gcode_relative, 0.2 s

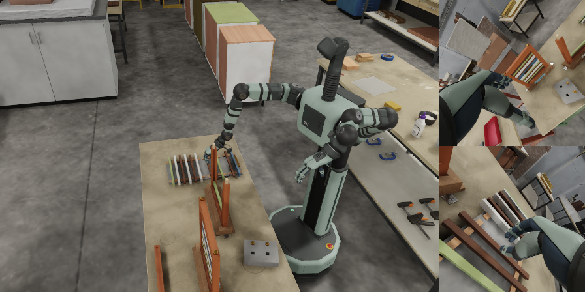R 500 -397 73, 3 -1 -100, 94 -33 3, 16, tips 12 25 105, 20 54 105, 6 54 105, -8 34 55. L 539 381 576, 0 0 -100, -94 33 1, 81, tips 13 10 103, 18 -89 104, 3 -89 105, -11 -90 102. Base. Camera 1321 995 1422, -43 -67 -61, -85 53 2

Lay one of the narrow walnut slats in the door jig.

T1 G91 G1 X-1.4 Y-15.2 Z-17.0 A0.2 B0.2 C0.4 S16.6
T2 G91 G1 X-0.1 Y-0.4 Z0.1
